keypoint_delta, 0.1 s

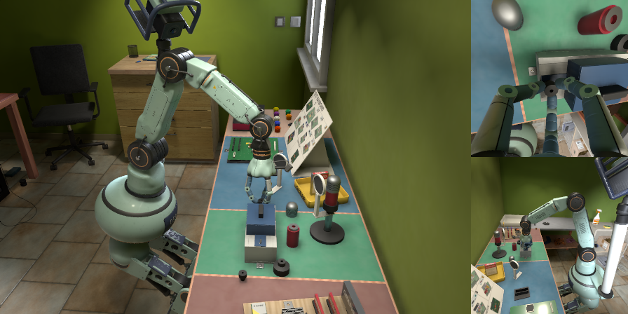R 76 722 1021, -1 97 -23, -56 -20 -81, 20, tips 0 -16 144, 19 8 147, -12 12 146. Base. Camera 820, -1 48 88, 100 2 0

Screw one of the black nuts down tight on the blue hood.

R500495500500502508503498489t500495500i504502499m496503499 B500500500
